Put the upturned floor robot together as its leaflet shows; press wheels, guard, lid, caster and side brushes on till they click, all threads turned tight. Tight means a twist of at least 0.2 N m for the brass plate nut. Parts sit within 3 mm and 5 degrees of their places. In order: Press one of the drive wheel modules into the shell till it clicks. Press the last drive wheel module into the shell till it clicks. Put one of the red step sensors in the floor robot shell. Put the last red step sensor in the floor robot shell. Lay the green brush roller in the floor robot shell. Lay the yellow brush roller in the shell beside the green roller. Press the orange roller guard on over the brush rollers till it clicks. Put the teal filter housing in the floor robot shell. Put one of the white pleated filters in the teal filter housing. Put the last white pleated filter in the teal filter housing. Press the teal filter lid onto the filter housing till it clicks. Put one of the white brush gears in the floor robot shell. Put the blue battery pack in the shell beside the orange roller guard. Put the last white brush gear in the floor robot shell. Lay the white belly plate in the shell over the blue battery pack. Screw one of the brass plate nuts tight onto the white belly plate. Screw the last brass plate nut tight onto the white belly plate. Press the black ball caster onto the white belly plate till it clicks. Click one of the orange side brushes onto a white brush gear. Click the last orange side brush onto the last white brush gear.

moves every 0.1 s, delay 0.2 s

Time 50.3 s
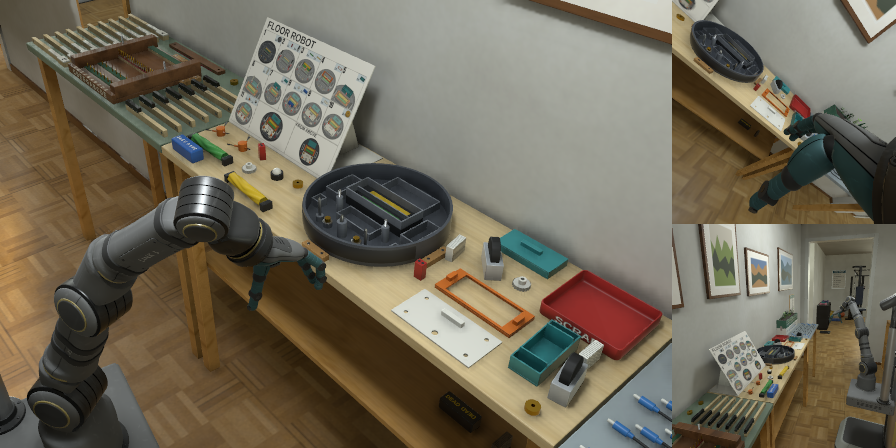C536 R485664435500600500585500553081t513490603i518589604m503590605e414673440

hold
R501499500
R501495500e500495500
R501490500e500490500
R500483500e499482501
R500478500e499477501
R500472501e503476498
R501467500e512479493
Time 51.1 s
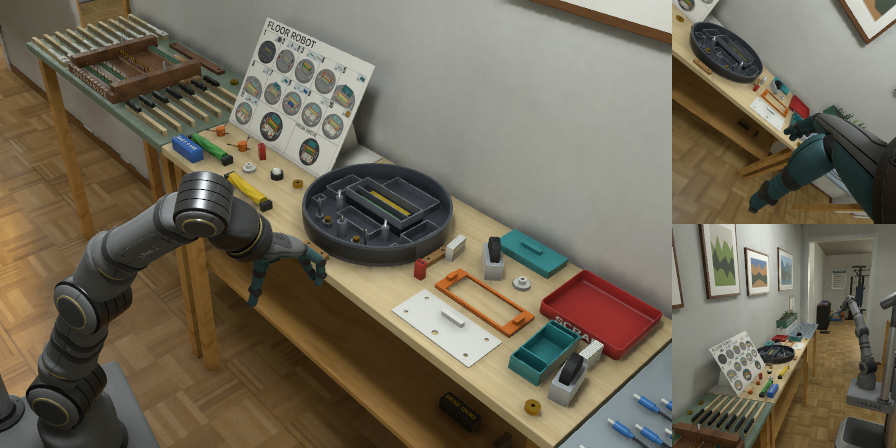C536 R485662435500600500585500553081t513490603i518589604m503590605e415671440

R501466500e514479492
R501468500e509477495
R501470500e504474498
R500471501e501472500
R501472500e499471501
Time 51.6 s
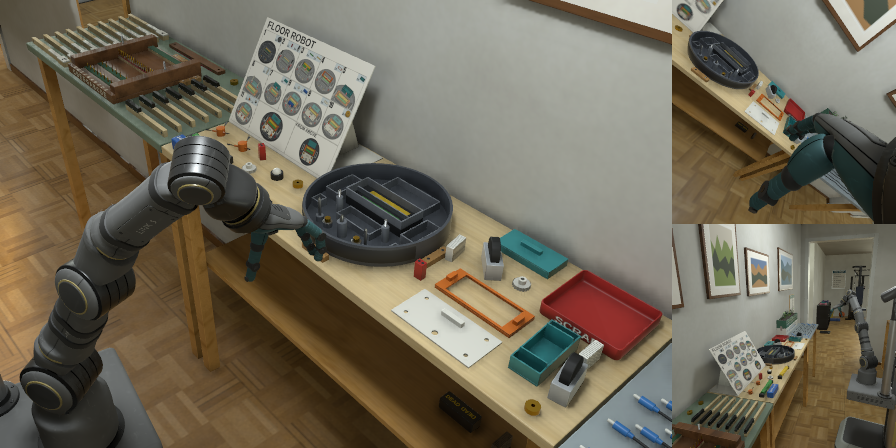C536 R485650435500600500585500553081t513490603i518589604m503590605e418662439

R501472500e499471500
R501472500e498470501
R501471500e500471500
R501470501e502472499
R501471501e500471500
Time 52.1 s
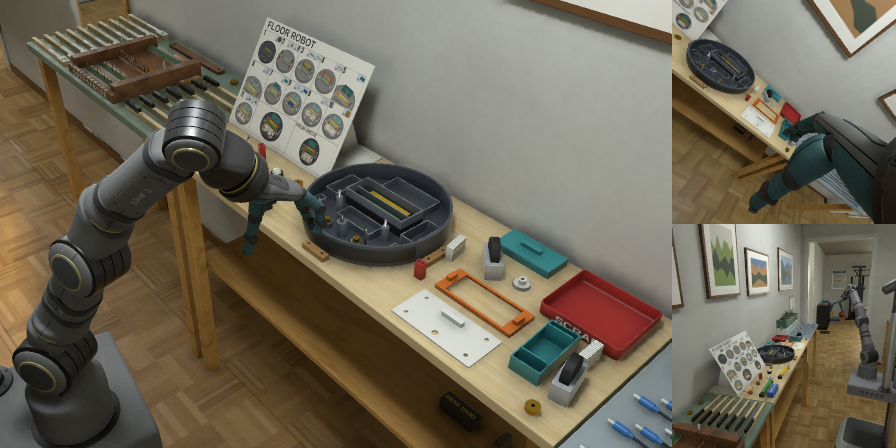C536 R485639435500600500585500553081t513490603i518589604m503590605e418651439

R500470500e502473499
R500471500e500471500
R500471500e501472499
R501473500e498470501
R501472500e499471501
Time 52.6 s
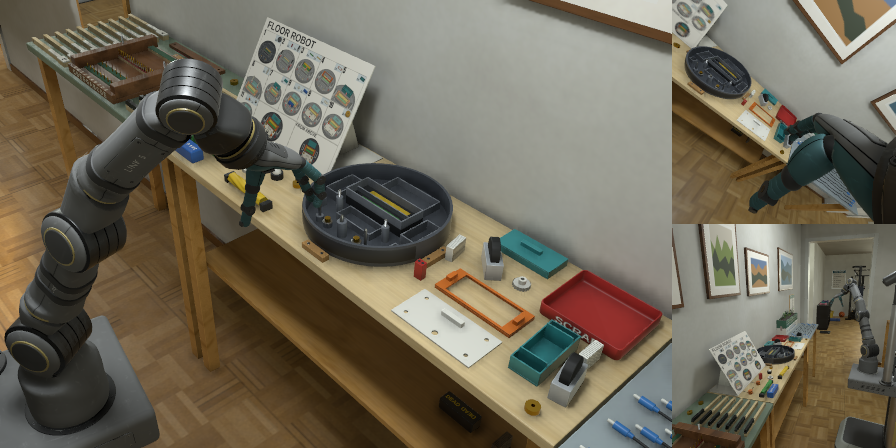C536 R485627435500600500585500553081t513490603i518589604m503590605e418640438

R501472500e498470502
R501471501e499471500
R501471500e500471500
R500471500e501472499
R500472500e499471501
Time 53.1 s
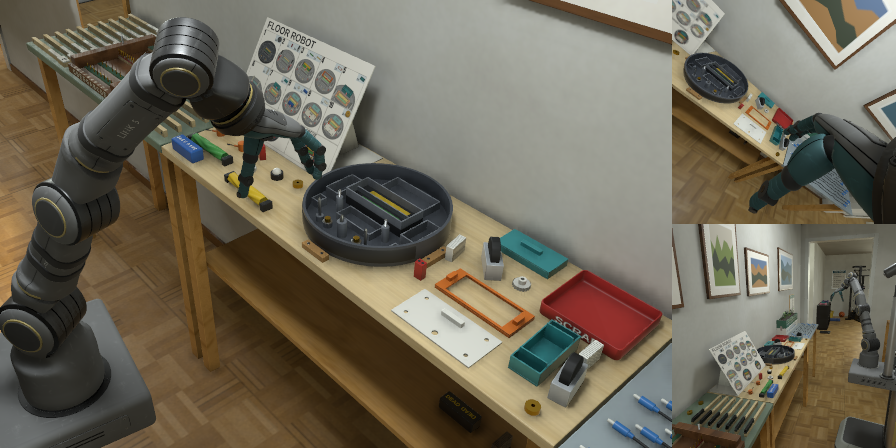C536 R485616435500600500585500553081t513490603i518589604m503590605e418629439

R501472501e499471501
R501474500e494468503
R501477500e488465506
R500482500e488470506
R500488500e492480504
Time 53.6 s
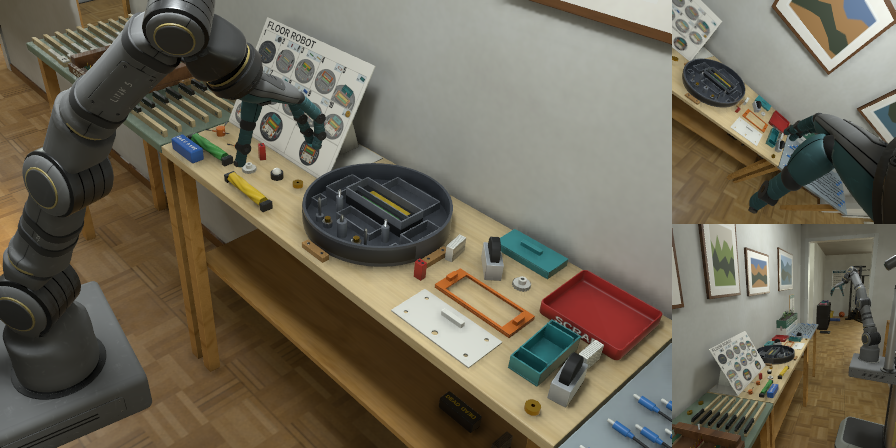C536 R485605435500600500585500553081t513490603i518589604m503590605e417617439

hold
hold
R501499501
hold
hold
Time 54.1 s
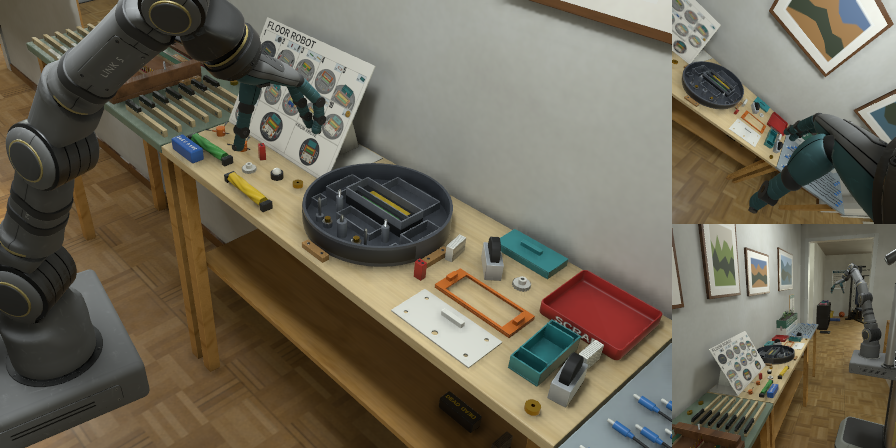C536 R485601435500600500585500553081t513490603i518589604m503590605e414610440

B503499501
B511497504
B523495508
B535493511
B546490515
B555488518
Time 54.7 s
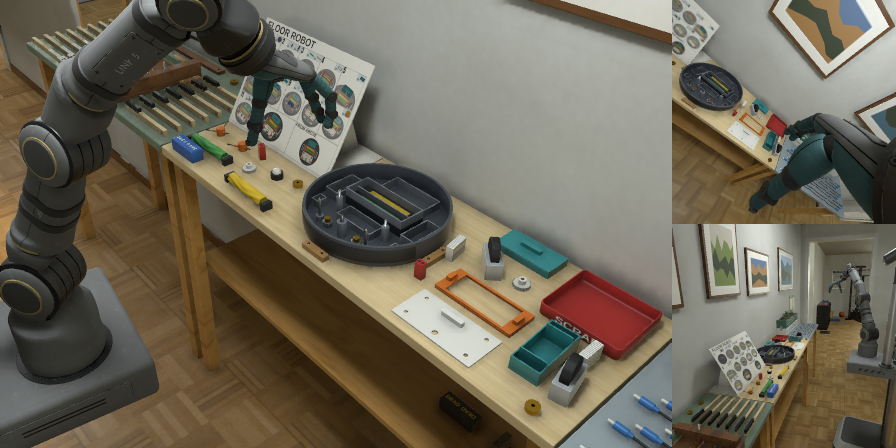C536 R490600438500600500584500554081t513490603i518589604m503590605e419610442

B561487520
B565486522
B567486522
B566486522
B561487520
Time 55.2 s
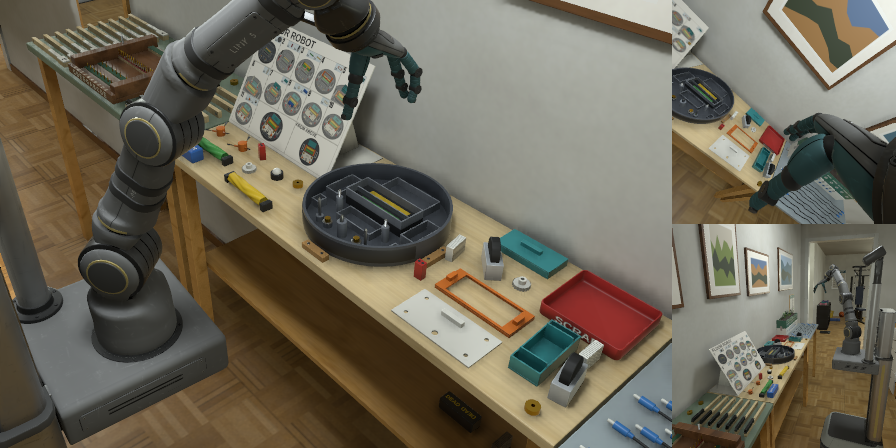C536 R519601457500600500580500560081t513490603i518589604m503590605e446610455

B555488518
B547490516
B536492513
B524495508
B512497504
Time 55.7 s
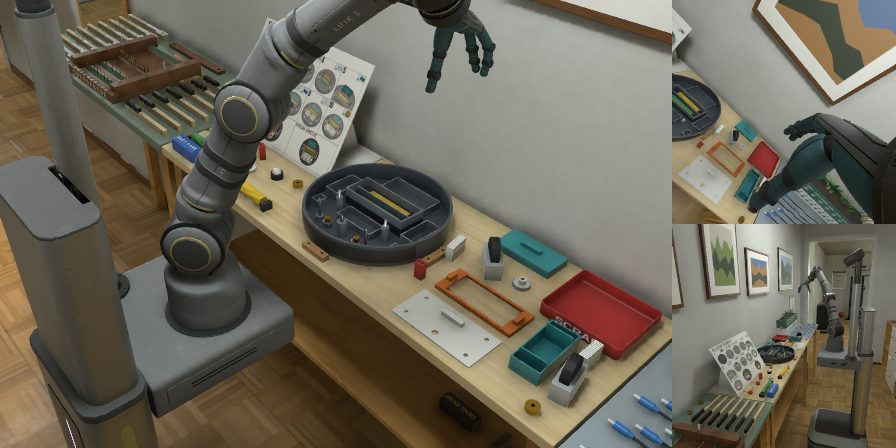C536 R546601477500600500576500565081t513490603i518589604m503590605e473610471

hold
hold
hold
hold
R504504499500502500500t500501501i500499501m500498500
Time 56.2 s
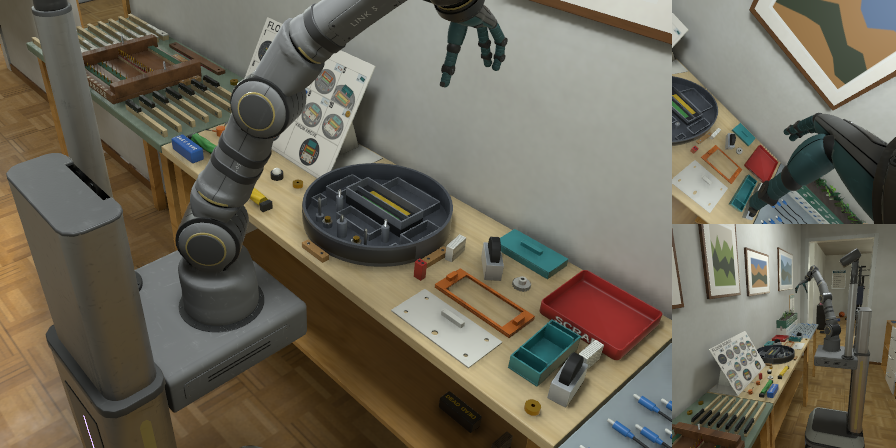C536 R549600480500600500575500566081t513490603i518589604m503590605e479610475

R507510496500505500500t500507501i500493501m500493500
R513521492500510500500t500511501i500488501m500488500
R519533488500514500500t500514501i500490500m500488500
R526546483500520500500t500513500i500494499m500488500
R531556479500525500500t500512500i500493499m500488500
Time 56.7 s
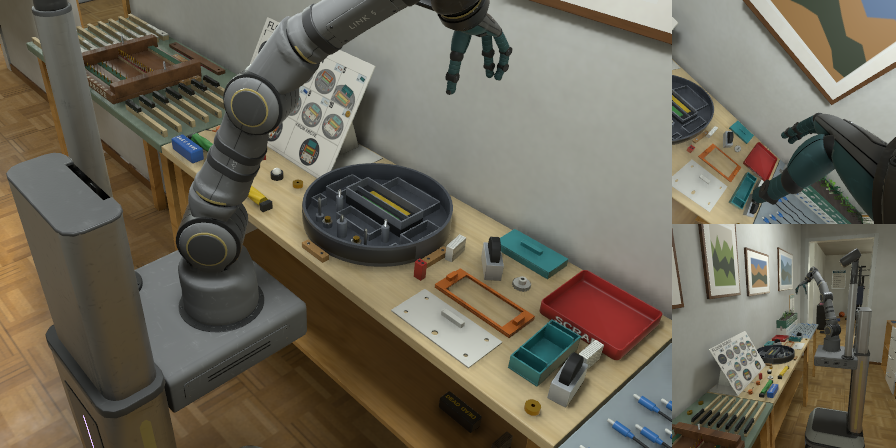C536 R552604479500600500579500561070t513498604i518579607m503581605e477608475

R535563477499528500500t500512500i500489500m500488500
R537567476499529500500t500506500i500489500m500489500
R538568476499530499500t500504500i500494500m500495500
R538568476499530499500t500503500i500495500m500496500
R538568475499530499500t500503500
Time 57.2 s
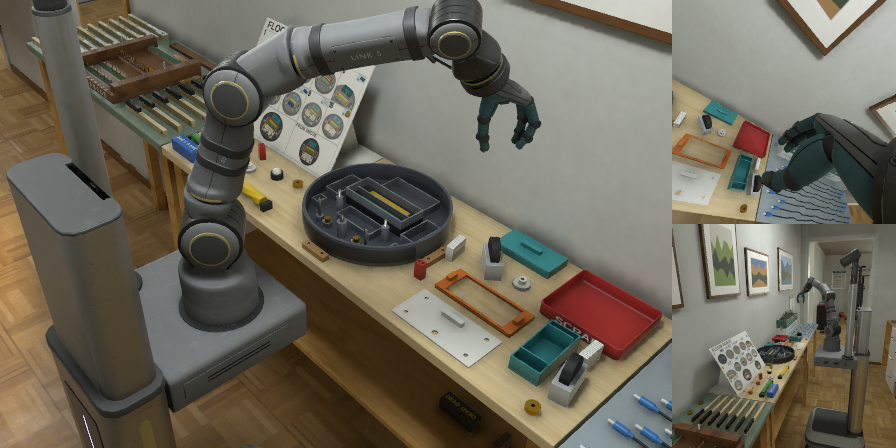C536 R564627471499600500595501531039t513513605i518566606m503564605e469606477

R539568475499530499500t500503499i500496499
R539568475500530499500t501513498i500490498m500495499
R539568475500530499500t500501500i500499500m500501500
R539568475500530499500i500502501m500501500
R539569475499530500500i500505501
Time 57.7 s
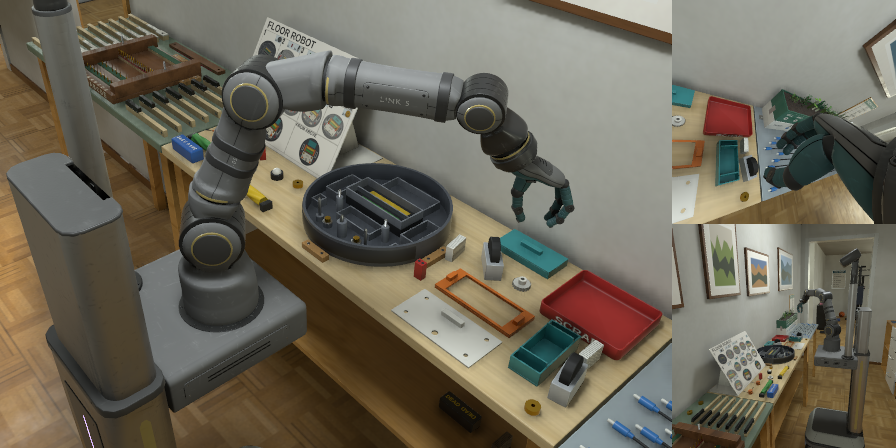C536 R579653461499600500600501491025t513521604i518557604m503560605e475608478

R538569475499530500500
R537569476499529499500
R533568479499526499500
R528565483499522499500
R519555488499515499500
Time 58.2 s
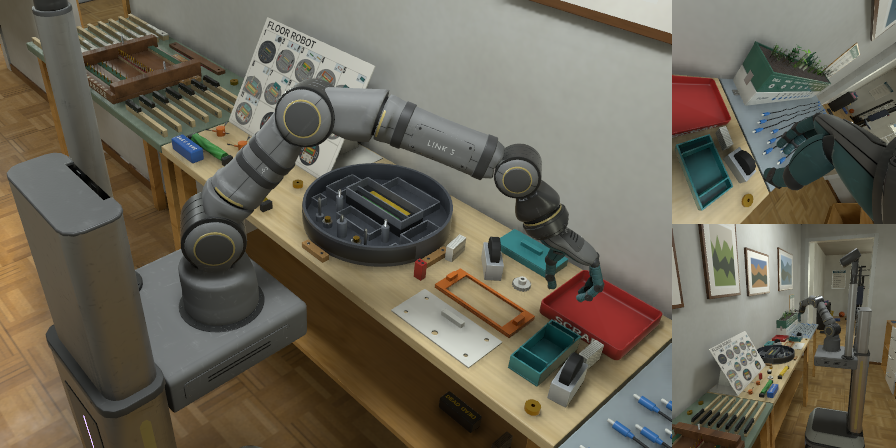C536 R593680451499600500588501453032t513517604i518562605m503562605e493618482

R511544493
R505529497
R502518499
R501509500
hold
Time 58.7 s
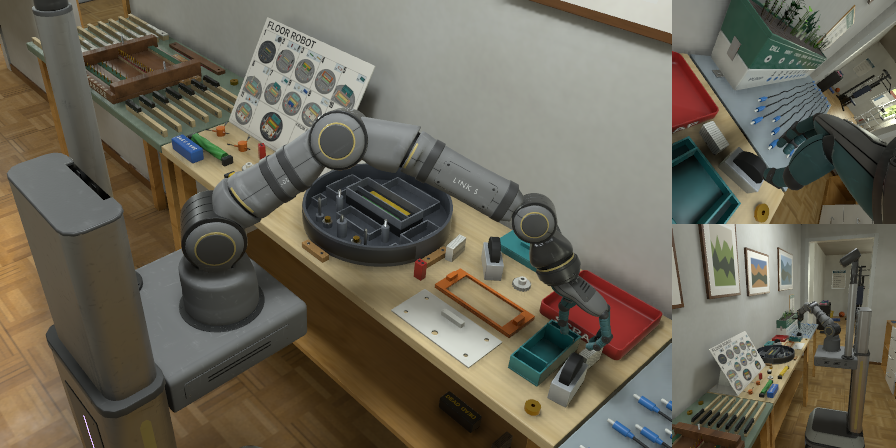C536 R599698448500600500580500440032t513517604i518562605m503562605e505630485

hold
hold
hold
R501505501
R502511501
R502523502
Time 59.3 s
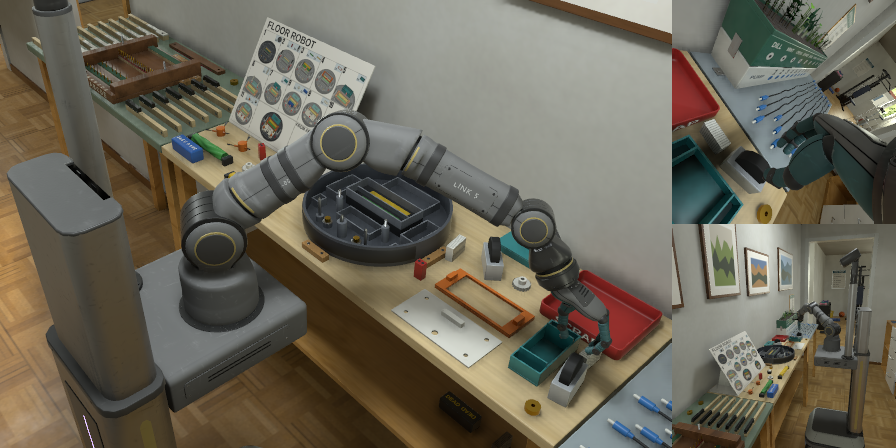C536 R600700448500600500580500439032t513517604i518562605m503562605e506631485

R502532502
R501534501
R501531501
R501521500
R500513500
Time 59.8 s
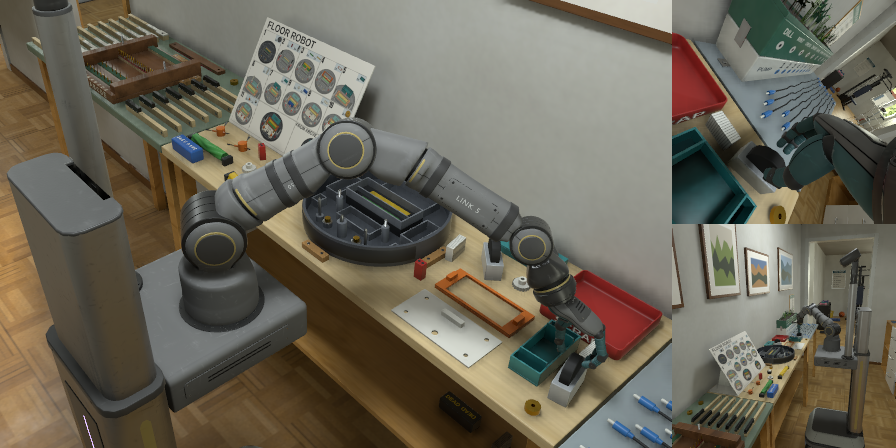C536 R600710448500600500580500439032t513517604i518562605m503562605e508635485

hold
hold
hold
R500500500
hold
hold
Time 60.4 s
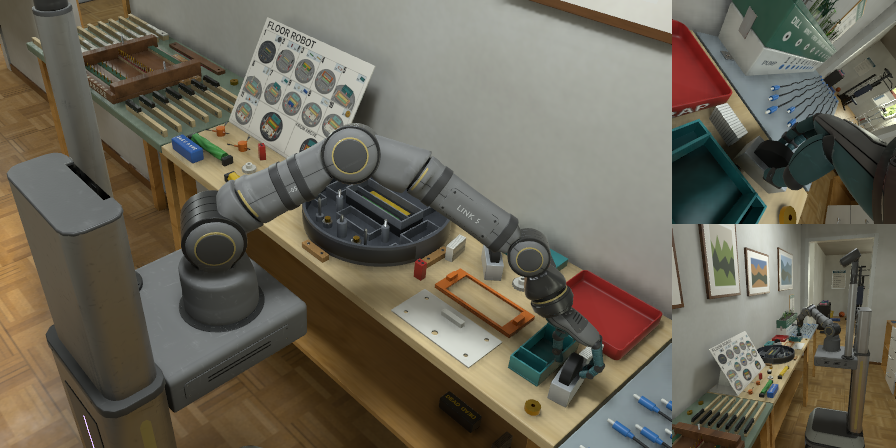C536 R600714448500600500580500439032t513517604i518562605m503562605e509637486

R500500500500497500500t500506500i500495500m500495500
R499501500500495500500
Ri500494500m500495500
Rt500505500i500494500m500495500
R500500500t500504500i500494500m500495500
R500500500500499500500t500504500i500499500m500495500
Rt500504500m500495500
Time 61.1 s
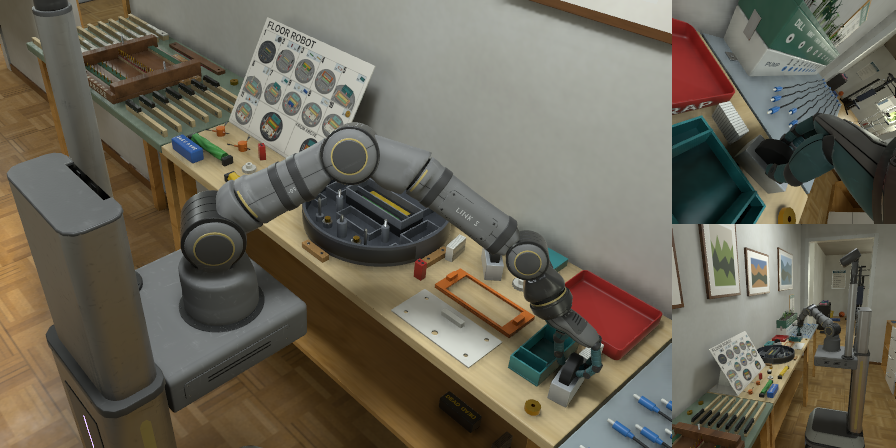C536 R600715448500600500582500443020t513523604i518556606m503556605e509636484

Rt500502499i500497499m500499499
Rt500506498i500493499m500498499
Rt501510497i500491498m500497498
Rt501512496
Ri499492497m500496498
R500498500
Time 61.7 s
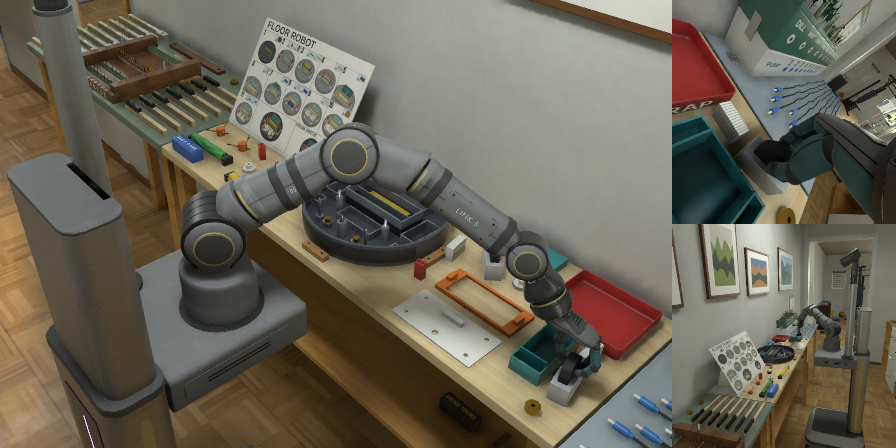C536 R600715448500600500583500444014t513526604i518552606m503552605e509636484

R500493500
R500485500
R500470501
R498456504500498500500
R490446516501491500500
R481444530501482501500
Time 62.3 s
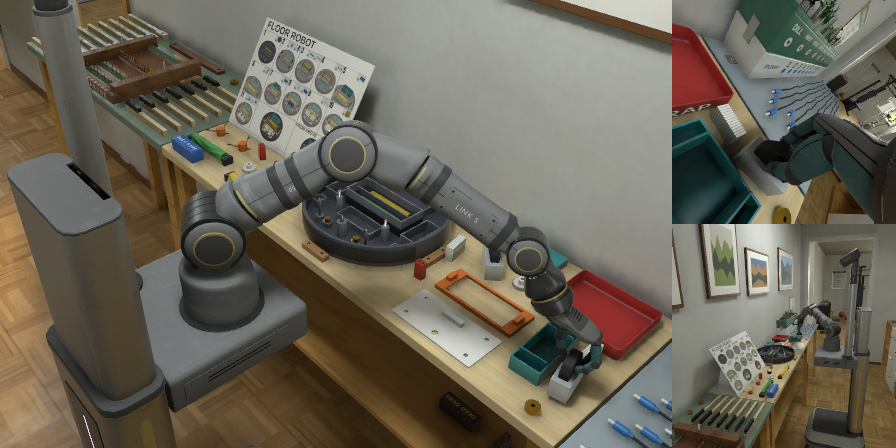C536 R600711448500600500583500444014t513526604i517552605m503552605e508635484

R470456548501473501500
R462471561501465502500
R457486569501461502500
R455494573502458502500
R454498574502457502500
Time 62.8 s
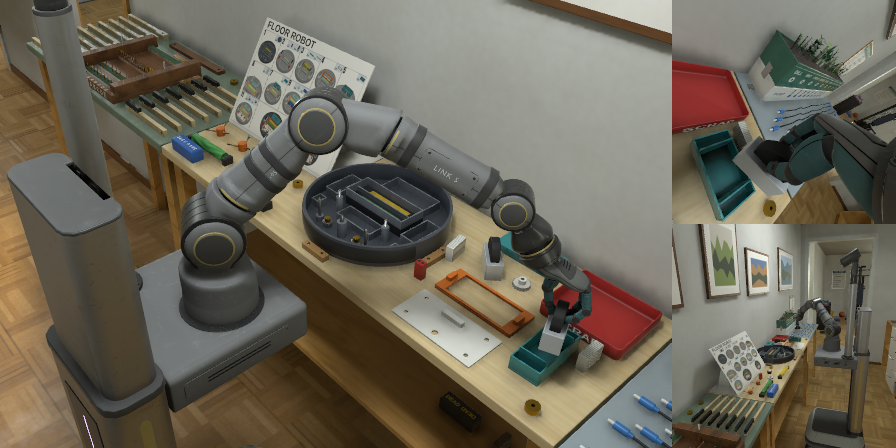C536 R593693460499600501594501465014t513526604i517552605m503552605e496620483

R454498574502457502500
R453499574502457502500
R453499574503457501500
R454500574503457501500
R454500574504457501500
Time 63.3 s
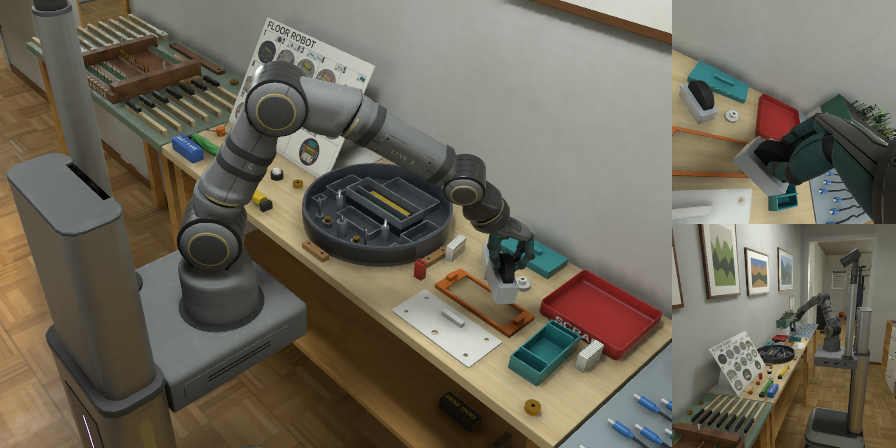C536 R575692488496600501598503520014t513526604i517552605m503552605e481610479

R454500574504457502500
R454500574504457502500
R454499574505457501500
R454500575505458501500
R454500574505458501500
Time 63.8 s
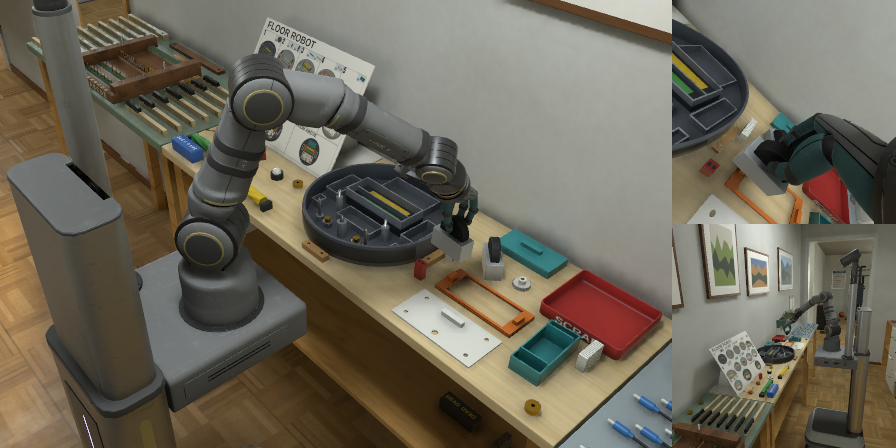C536 R557692516494600502571503570014t513526604i517552605m503552605e476608479

R454500574505458501500
R454499574505457501500t500511497i500492498m500497499
R454499574506457501500
R454499574506458501500
R454500573506458501500
